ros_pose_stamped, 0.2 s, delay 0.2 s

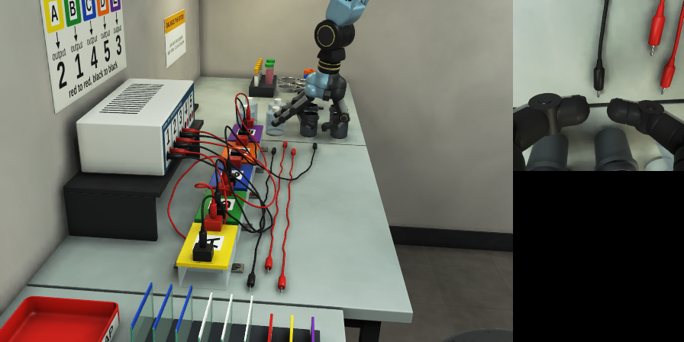R 683 -161 63, 12 -7 -99, 95 31 9, 15, tips 0 -20 158, 30 124 158, 0 18 160, -30 123 158. Base. Camera 214 1235 550, 39 -83 -39, -90 -44 2
pose: {position: {x: 0.6827, y: -0.1607, z: 0.0630}, orientation: {x: 0.588, y: 0.806, z: 0.007, w: 0.070}}
gripper: {position: 0.0148}
thumb: {thumb_x: 0.0000, thumb_y: -0.0203, thumb_z: 0.1581}
index: {index_x: 0.0303, index_y: 0.1236, index_z: 0.1580}
middle: {middle_x: 0.0000, middle_y: 0.0178, middle_z: 0.1602}
ring: {ring_x: -0.0303, ring_y: 0.1232, ring_z: 0.1584}
base: {forward: 0.0000, left: 0.0000, turn_left: 0.000}

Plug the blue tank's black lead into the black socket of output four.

pose: {position: {x: 0.6816, y: -0.1499, z: 0.0390}, orientation: {x: 0.582, y: 0.810, z: 0.008, w: 0.070}}
gripper: {position: 0.0153}
thumb: {thumb_x: 0.0000, thumb_y: -0.0205, thumb_z: 0.1579}
index: {index_x: 0.0303, index_y: 0.1267, index_z: 0.1550}
middle: {middle_x: 0.0000, middle_y: 0.0186, middle_z: 0.1598}
ring: {ring_x: -0.0303, ring_y: 0.1263, ring_z: 0.1553}
base: {forward: 0.0001, left: 0.0000, turn_left: 0.000}
